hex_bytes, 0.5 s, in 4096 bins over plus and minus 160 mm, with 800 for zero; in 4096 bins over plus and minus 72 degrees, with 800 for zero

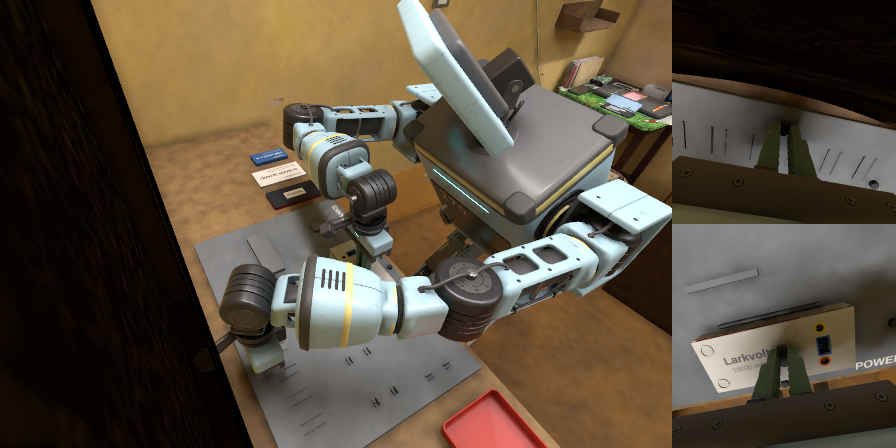R 92 613 533, 3 100 4, -51 -1 86, 11. L -101 638 307, 0 100 0, -51 0 86, 11. Base. Camera 1483, 3 68 73, 100 -5 0

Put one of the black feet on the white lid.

8017FA82D81B84A800FFF800800800800800800FFF800800800
